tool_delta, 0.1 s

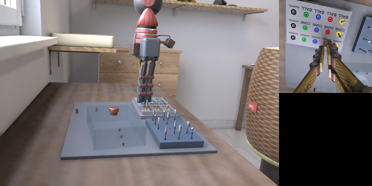R 22 186 707, 1 100 0, 40 0 -92, 5. Camera 251, 1 24 97, 100 -6 0

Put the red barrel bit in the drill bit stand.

R501500502500500500495
